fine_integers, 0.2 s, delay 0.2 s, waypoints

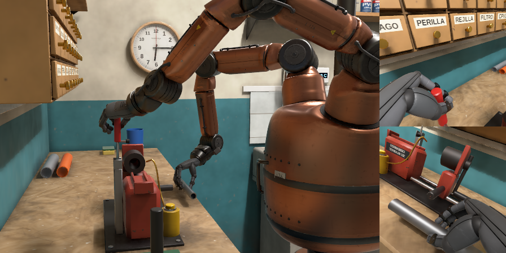R 376 -321 907, 14 50 -85, 98 6 20, 18, tips 13 19 104, 17 50 104, 3 49 105, -11 49 103. L 620 -56 1160, 2 -69 -73, -97 17 -18, 0, tips 11 -33 103, 16 -39 104, 4 -52 103, -10 -55 101. Camera 665 1046 1301, -22 -97 -13, -98 22 0
37641,-32110,90670,-18740,-21038,-7116,1791,1260,1885,10417,1728,4958,10449,343,4913,10547,-1073,4872,10270,61977,-5595,116034,15861,-20224,8169,9,1129,-3307,10316,1643,-3935,10412,379,-5218,10309,-1003,-5471,10149

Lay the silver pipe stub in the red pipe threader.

39041,-30091,96723,-18855,-20881,-7107,360,1262,4073,9727,1685,3880,10038,402,4102,10119,-1034,4645,10142,62123,-5367,115964,15871,-20264,8280,2416,1232,-1810,10347,1811,-6103,10459,378,-6515,10409,-1006,-6642,10151
